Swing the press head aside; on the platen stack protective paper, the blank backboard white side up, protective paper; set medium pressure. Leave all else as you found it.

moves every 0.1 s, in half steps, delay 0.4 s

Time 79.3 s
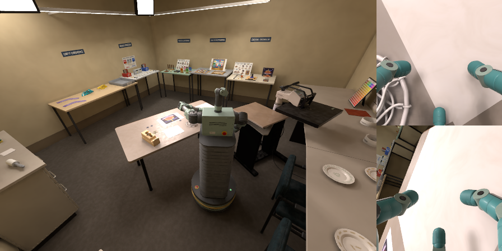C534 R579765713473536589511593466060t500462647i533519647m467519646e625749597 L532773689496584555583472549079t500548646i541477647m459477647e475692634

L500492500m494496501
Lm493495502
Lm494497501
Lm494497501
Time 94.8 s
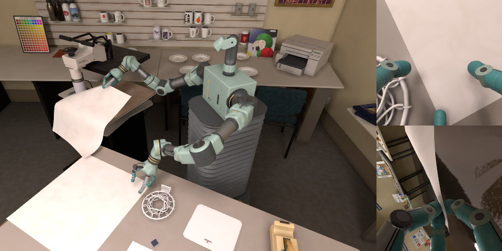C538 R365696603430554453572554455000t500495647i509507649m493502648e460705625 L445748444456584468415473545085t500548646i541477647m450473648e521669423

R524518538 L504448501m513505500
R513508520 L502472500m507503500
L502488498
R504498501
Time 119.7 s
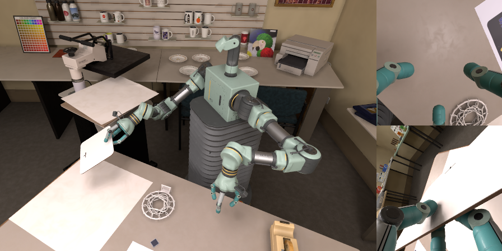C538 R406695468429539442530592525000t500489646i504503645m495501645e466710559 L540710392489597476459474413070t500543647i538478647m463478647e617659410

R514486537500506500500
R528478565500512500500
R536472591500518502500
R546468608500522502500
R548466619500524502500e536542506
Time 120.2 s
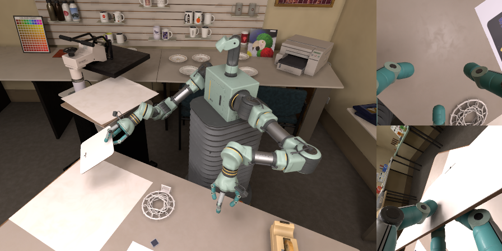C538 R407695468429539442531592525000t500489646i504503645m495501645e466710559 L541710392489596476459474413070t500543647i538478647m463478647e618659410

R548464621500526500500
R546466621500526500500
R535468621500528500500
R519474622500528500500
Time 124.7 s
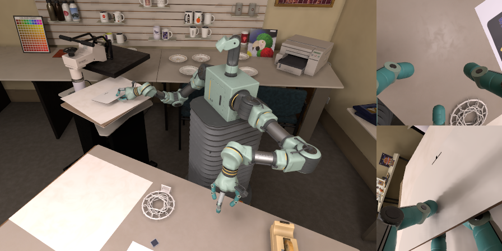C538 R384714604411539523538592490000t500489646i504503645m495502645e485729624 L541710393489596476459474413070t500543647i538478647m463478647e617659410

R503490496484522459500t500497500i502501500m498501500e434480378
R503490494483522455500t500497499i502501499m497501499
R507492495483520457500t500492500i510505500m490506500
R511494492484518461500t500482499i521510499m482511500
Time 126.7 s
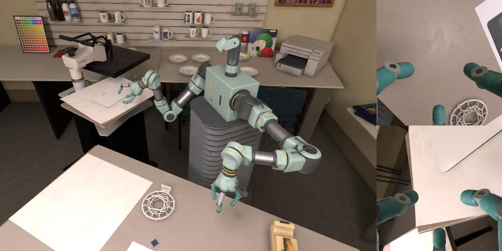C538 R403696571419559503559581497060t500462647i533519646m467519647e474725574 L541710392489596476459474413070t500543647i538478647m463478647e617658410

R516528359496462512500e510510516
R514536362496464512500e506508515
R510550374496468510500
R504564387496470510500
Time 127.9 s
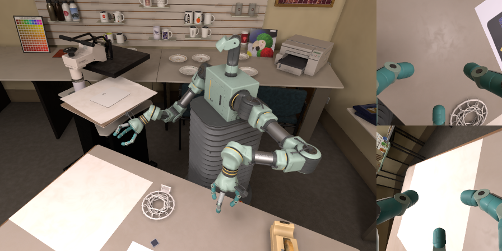C538 R409722501423543452536590523060t500462647i533519646m467519647e481733582 L541710392489596476459474413070t500543647i538478647m463478647e617659410

R494560434495482505500
R497542455497488504500
R497520479498492502500
R499506492
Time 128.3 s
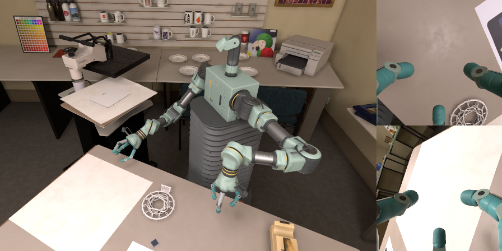C538 R408735485429539441530592525060t500462647i533519646m467519647e481732580 L541710392489596476459474413070t500543647i538478647m463478647e617659410

hold
hold
hold
R500504500
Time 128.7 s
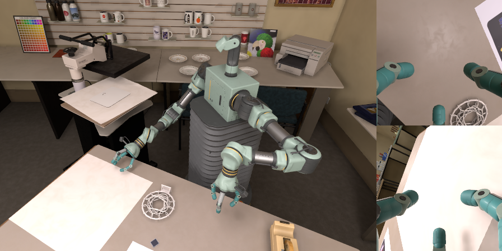C538 R408744474434536434525593525060t500462647i533519646m467519647e480730576 L541710392489596476459474413070t500543647i538478647m463478647e617659410

R498514498
R497528493
R495534491
R495534493
R496526497
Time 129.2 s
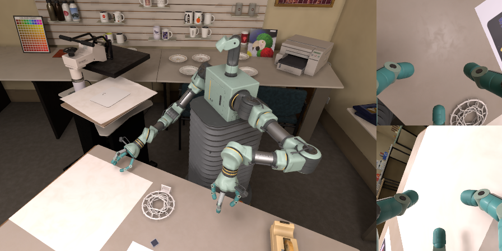C538 R408744474434536434525593525060t500462647i533519646m467519647e479730576 L541710392489596476459474413070t500543647i538478647m463478647e617659410

R501518506e511506494
R506510515
R513508532
R518506550
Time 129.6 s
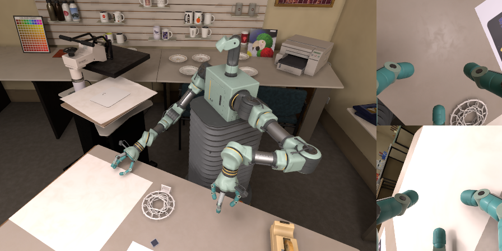C538 R407750473434536434526593525060t500462647i533519646m467519647e480730573 L541710392489596476459474413070t500543647i538478647m463478647e617659410

R524506567
R527504575i500504501m501503500
R528504579500498500500m501504500
R528504579i501505501
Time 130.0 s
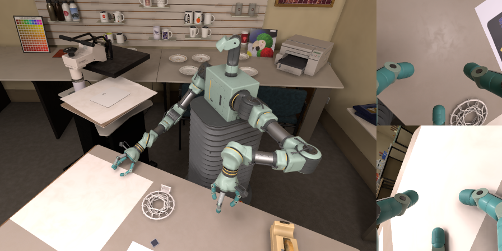C538 R407753474434536434525593525059t500462647i533517646m467517646e482731574 L541710392489596476459474413070t500543647i538478647m463478647e617658410

R528506579i501505500m501505500
R530506578i501506500
R530504578
R530502578t500505500i497502500m504501500e527508571
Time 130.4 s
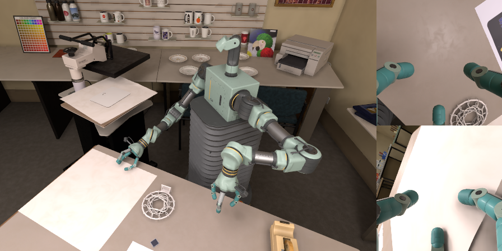C538 R411753485434536433525593525058t500462647i532516647m467517646e484735587 L541710393489596476459474413070t500543647i538478647m463478647e617658409

R529496573498502498500t500504499i494498499m505500499
R529488569495502495500t500512497i484491495m515493496
R532482566487506490500t500519493i475484489m524487490
R532482568482508483500t500518494i478486490m522487491
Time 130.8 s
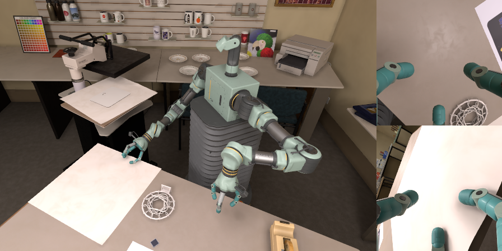C538 R416753498435535433525594525059t500462647i533518647m467517646e487736601 L541710392489596476459474413070t500543647i538478647m463478647e617658409

R536486568477510478500t500493503i510506504m491505504
R534486568473510478500
R528490555477510480500t500486505
R520492542484508485500
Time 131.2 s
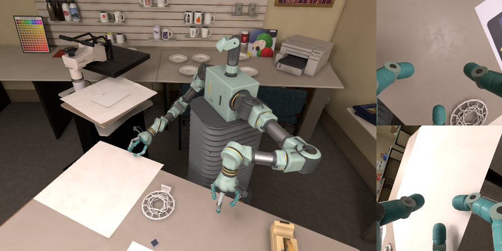C538 R421752509435536433527593523040t500471645i523514644m476514644e492737613 L541710392489596476459474413070t500543647i538478647m463478647e617659409

R511494522491504493500
hold
hold
hold
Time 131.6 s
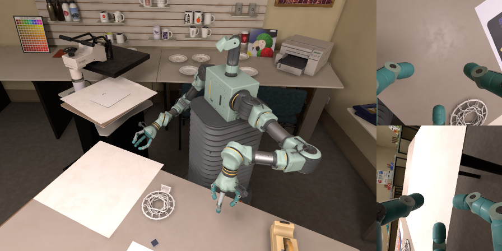C538 R427749522436535432542591507045t500469647i526515646m474515646e499737623 L541710393489596476459474413070t500543647i538478647m463478647e617659410

R500502502495502495500
R495506503490504488500
R491514503481510479500e515512484
R488520502474512474500
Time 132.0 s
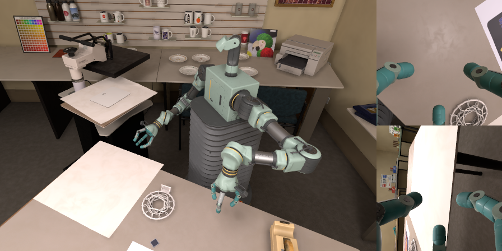C538 R428749525436534432545589503049t500467647i528517646m472516647e501737626 L541710392489596476459474412070t500543647i538478647m463478647e617659409

R488528502467516466500
R485530504466518462500
R484530501464518460500
R482528497465516464500t500501500m501500500
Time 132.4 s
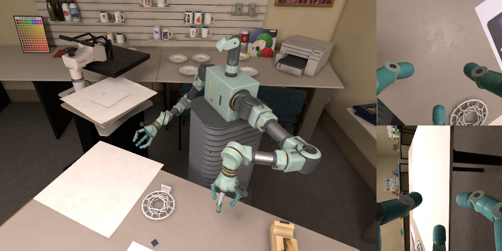C538 R427751525436535431552585494049t500467647i528517646m472516647e502737625 L541710392489596476459474413070t500543647i538478647m463478647e617659409

R478522488470514471500t500504499i496497499m505497499
R475516476479510478500t500502500i499499500m501499500
R473508463488506486500t500504499i496497499m504497499
R473502455t500503500i498499500m503498500e479506444
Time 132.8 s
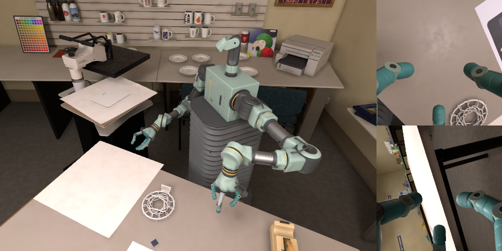C538 R425756525437535431568567472049t500467647i528517646m472516647e505740621 L541710392489596476459474413070t500543647i538478647m463478647e617659409

R474494457t500504500i497498500e478504446
R477486464t500500501i500500501m499501501e479502454
R484480473t500503499i495498499m505497499e481500469
R489476482t500501500i498499500m501500500e483498479
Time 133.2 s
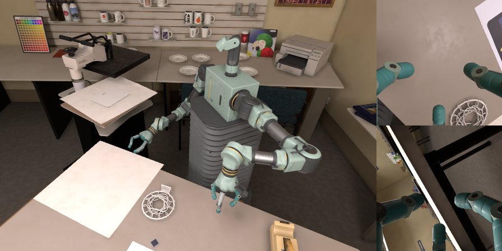C538 R421759521437534430574555460044t500470646i526515646m474515646e504742615 L541710392489596476459474413070t500543647i538478647m463478647e617659409

R496478489t500505498i495497498m506497498e488498486
R497482493t500502501i499499501m502499501
Rt500503501i498499501m503498501
R500494500t500502501i498499501m502499501
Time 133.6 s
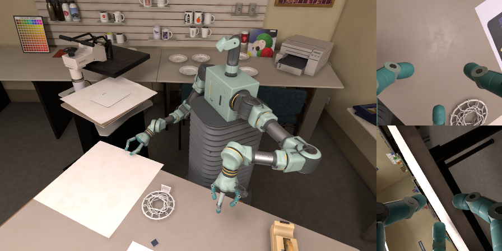C538 R416758514437534430574554460039t500473647i524514646m477513647e500742607 L541710392489596476459474413070t500543647i538478647m463478647e617658409

Rt500505500i497498500m504497500
Rt500505500i496498500m505497500
Rt500505500i496498500
Rt500505500i496498500m505497500
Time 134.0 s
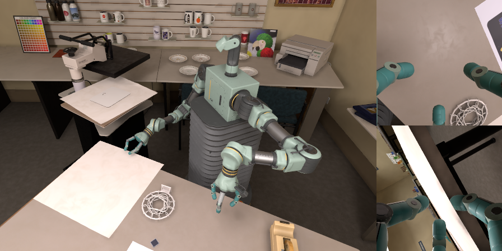C538 R415755512437534430574554460031t500477646i521512646m481511647e499742605 L541710392489596476459474413070t500543647i538478647m463478647e617659409

Rt500505500i496498500m505497500
Rt500505500i496498500m505497500
Rt500505500i496498500m505497500
Rt500505500i496497500m505497500
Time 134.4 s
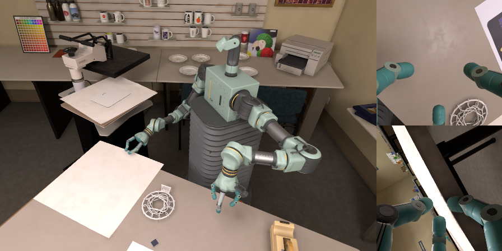C538 R415755512437534430574554460019t500483647i516510646m485508647e499742605 L541710392489596476459474413070t500543647i538478647m463478647e617659410

Rt500505500i496497500m505497500
Rt500505500i496497500m505497499
Rt500505500i496497500m506497499
Rt500506500i495497500m506497499
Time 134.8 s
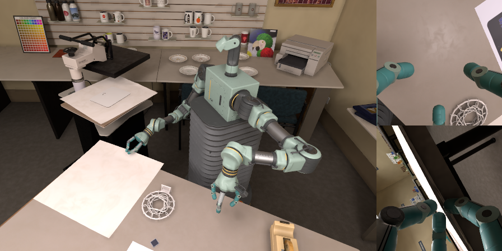C538 R415755512437534430574554460008t500489647i512507647m491505647e499742605 L541710392489596476459474413070t500543647i538478647m463478647e617659409

Rt500507499i494497499m506497499
Rt500506498i496498498m504498498
Rt500510494i488493493m512493492
Rt500516491i481489488m520488487
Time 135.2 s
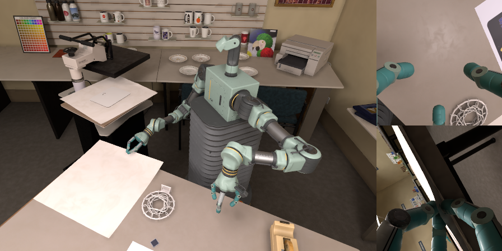C538 R415755512437534430574554460000t500493648i510505648m494503648e499742605 L541710392489596476459474413070t500543647i538478647m463478647e617659409

Rt500520488i476486484m524485482
R502496502
R500488502
R500476502502500500500
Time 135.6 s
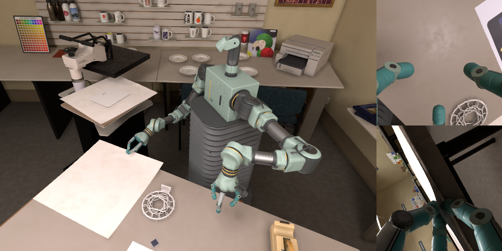C538 R415755512437534430574554460000t500494648i509506648m495504649e499742605 L541710392489596476459474413070t500543647i538478647m463478647e617659409

R498456500504500499500
R498438498507500497500
R492424489507502495500
R485418477509502495500e454482458
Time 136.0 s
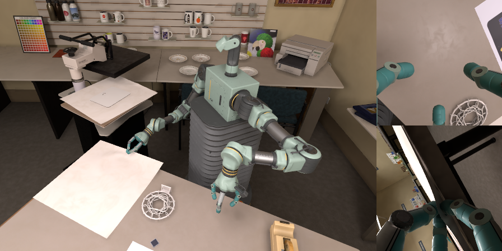C538 R415754512437534430574554460000t500494648i508505648m496504649e499742605 L541710392489596476459474413070t500543647i538478647m463478647e617659409

R474414459509502495500e441476436
R466412446511500496500e432466420
R459412437511500494500
R456412432511502494500
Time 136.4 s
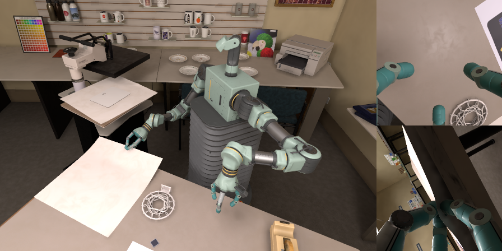C538 R414744510437538432575554461000t500494648i508505648m496504649e495740604 L541710392489596476459474413070t500543647i538478647m463478647e617659409

R457408439511502494500
R458402447511502494500
R460394461511500496500e433424423
R462388470511500496500
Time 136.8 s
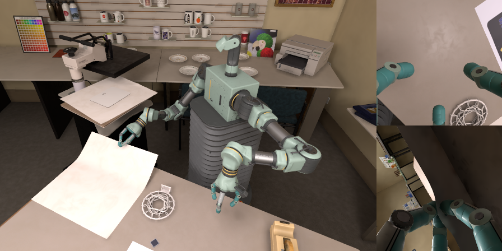C538 R408729500438545435576554465000t500494648i508505648m496504649e484735592 L541710392489596476459474413070t500543647i538478647m463478647e617659409

R463382476509500495500
R463380480509500495500
R463380480509500495500
R462380482509500495500e455392442
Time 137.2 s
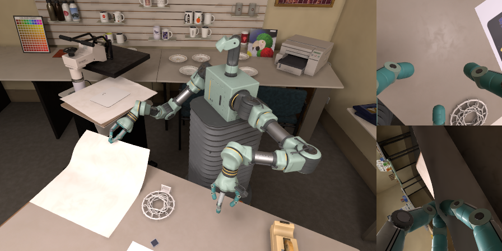C538 R400713491439551439578554468000t500494648i508505648m496504649e471723577 L541710392489596476459474413070t500543647i538478647m463478647e617658410

R466384483509500495500
R470394483507500497500
R476416488506500499500
R483440493504502499500
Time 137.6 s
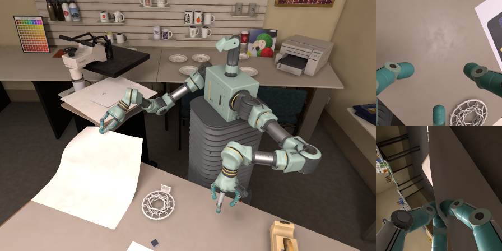C538 R394692487441556442579553471000t500494648i508505648m496504649e461706566 L541710392489596476459474413070t500543647i538478647m463478647e618659410

R492466499
hold
hold
hold
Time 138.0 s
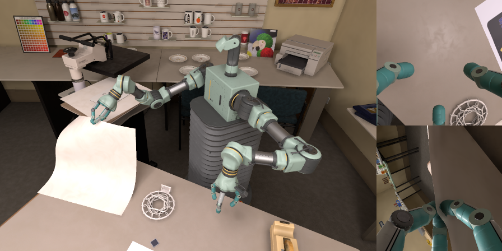C538 R388675483442560445580553473000t500494648i508505648m496504649e455688558 L541710392489596476459474413070t500543647i538478647m463478647e618658410

hold
hold
hold
hold
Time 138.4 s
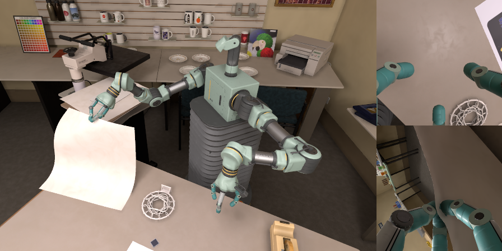C538 R387672483442561445581553473000t500494648i508505648m496504649e454684556 L541710392489596476459474413070t500543647i538478647m463478647e618658410

hold
R496494515
R485488532500504500500
R469480558500508500500
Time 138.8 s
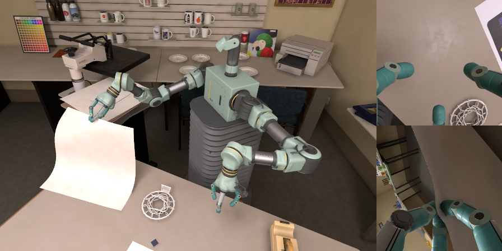C538 R387672483442560445580553473000t500494648i508505648m496504649e454684556 L541710392489596476459474413070t500543647i538478647m463478647e618658410

R455472578500512500500
R444468596500514500500
R441466606500514500500e479476543
R440466608500514500500
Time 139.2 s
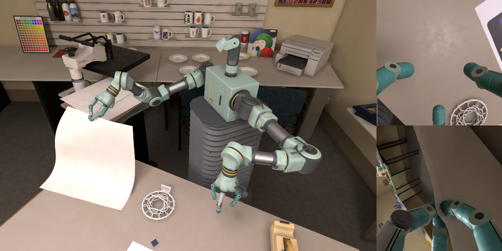C538 R386672486441561446580553472000t500494648i508505648m496504649e453684558 L541710392489596476459474413070t500543647i538478647m463478647e618658410

R440466610498516500500
R442470610500514500500
R446474613500512500500
R453482618
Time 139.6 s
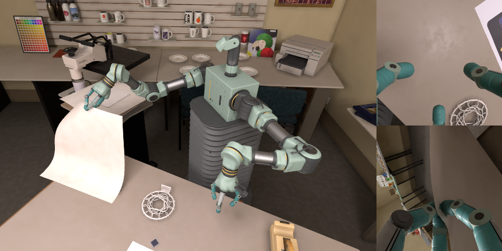C538 R377667500438561450578553467000t500494648i508505648m496504649e450680565 L541710393489596476459474413070t500543647i538478647m463478647e618658410

R456490623
R460494625
R462496626
R464498624e497488560
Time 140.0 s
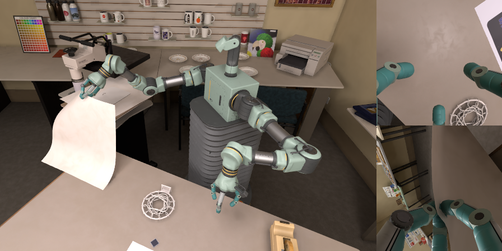C538 R365662522434561456575553460000t500494648i508506648m496504649e446675574 L541710392489596476459474413070t500543647i538478647m463478647e618659410

R466498624e497484556
R468500623
R474502624500502502500
R490512624
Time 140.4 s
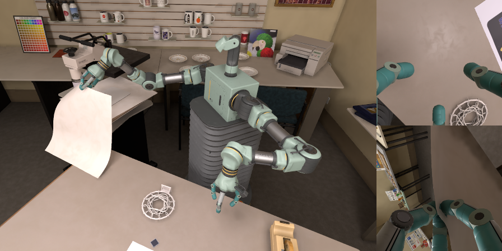C538 R357661543433561457575553459000t500494648i508506648m496504649e444673587 L541710393489596476459474413070t500543647i538478647m463478647e618659410

R507520623498502502500
R524528619498500502500
R534534617496500501500
R541542610
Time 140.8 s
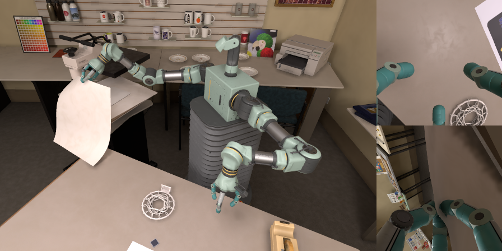C538 R352661562433560457574553459000t500494648i508506648m496504649e444671598 L541710392489596476459474412070t500543647i538478647m463478647e618659410

R541550600496500501500e536560566
R538562579497500504500
R536576556497500504500
R533588538497500504500
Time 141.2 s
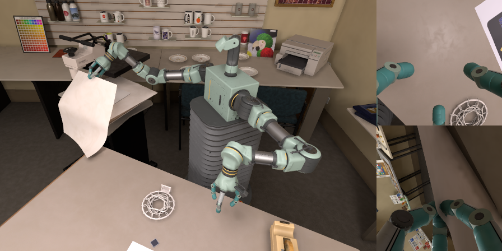C538 R355667586432559456573553458000t500494648i508506648m496504649e447677612 L541710393489596476459474413070t500543647i538478647m463478647e618659410

R532594527495500503500
R532596525e550578518
R532592527496500501500e550572514
R534582538496498501500e550562516
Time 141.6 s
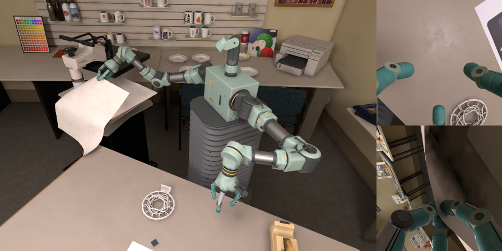C538 R361679599431557455572554457000t500494648i508506648m496504649e454689624 L541710393489596476459474413070t500543647i538478647m463478647e618659410

R537570548
R539554559498500502500
R537540563498500502500
R530526553
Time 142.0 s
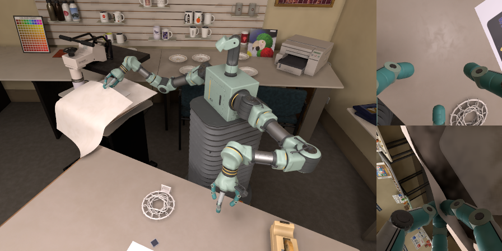C538 R367696604430554454572554455000t500494648i508506648m496504649e464703629 L541710393489596476459474413070t500543647i538478647m463478647e618659410

R522516538
R513508520
hold
hold
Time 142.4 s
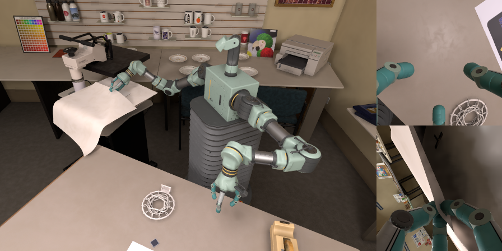C538 R373706614430553452571554454000t500494648i508506648m496504649e473711634 L541710393489596476459474413070t500543647i538478647m463478647e618659410

hold
hold
hold
hold
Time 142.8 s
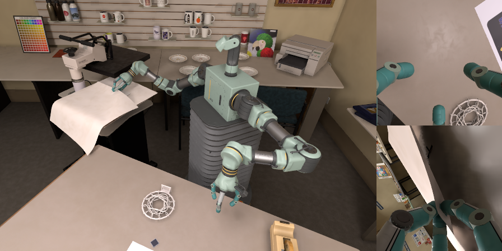C538 R375708618430552452571553454000t500494648i508506648m496504649e476712637 L541710393489596476459474413070t500543647i538478647m463478647e617659410

R502496498
hold
hold
R502498500
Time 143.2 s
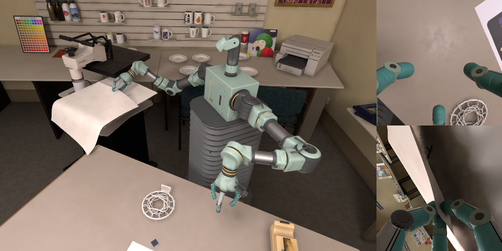C538 R375708618430553452571553454000t500494648i508506648m496504649e476712637 L541710393489596476459474413070t500543647i538478647m463478647e617659410

hold
hold
R507498509
R515498521500498502500
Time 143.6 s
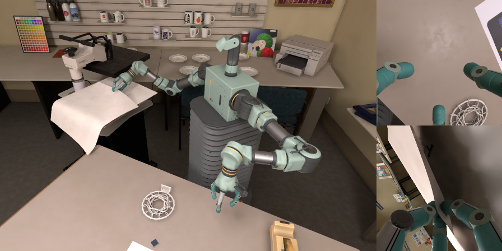C538 R375708617430553452571553454000t500494648i508506648m496504649e476712637 L541710393489596476459474413070t500543647i538478647m463478647e617659410

R528498541500494502500e517500521
R539500559500492500500e524496530
R547500572500490500500
R550502579500490500500
R554502581500490500500
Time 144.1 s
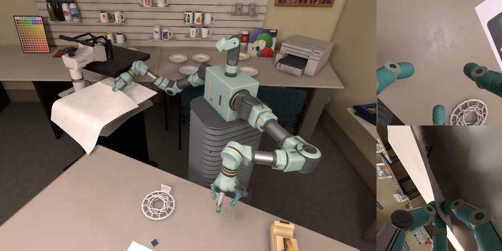C538 R376708619430552452571554455000t500494648i508506648m496504649e477712638 L541710393489596476459474413070t500543647i538478647m463478647e617659410

R556502584500492500500
R558500584500494500500
R556498584500496500500 L502498500
R551498577e528488531
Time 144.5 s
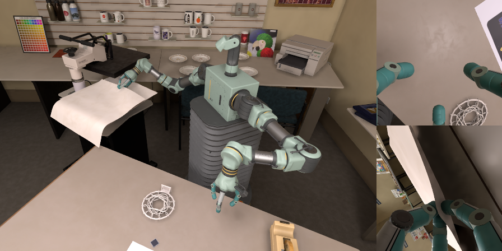C538 R383708630432552448573554459000t500494648i508506648m496504649e482711645 L541710393489596476459474413070t500543647i538478647m463478647e617658410

R546498568500498498500e520488525
R538500555
R532500543500498500500
R521498532
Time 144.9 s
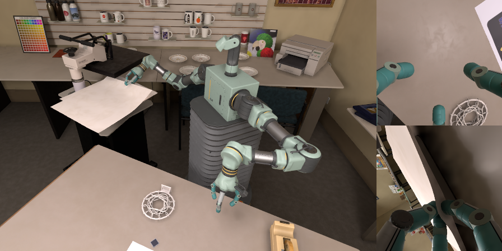C538 R391709643434552445575554461000t500494648i508506648m496504649e489709653 L541710393489596476459474413070t500543647i538478647m463478647e617658410

R515498521t500519489i478486485m523486483
R509498509t500511492i485491489m514491488
Rt500493498i500499496m497500495
Rt500485499i510505499m486507498
